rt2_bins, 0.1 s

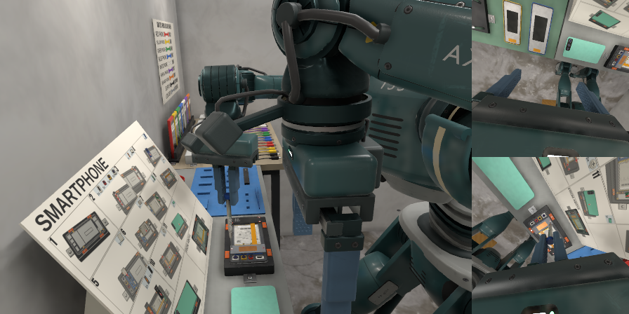R 390 21 967, 0 0 -100, 94 -35 0, 13. L 301 315 1051, 0 0 -100, 0 -100 0, 110. Base. Camera 368 562 1248, 1 -94 -35, -100 1 -5

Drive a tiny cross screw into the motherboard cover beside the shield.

0 128 128 128 128 128 128 255 128 128 128 128 128 128 0 128 128 128
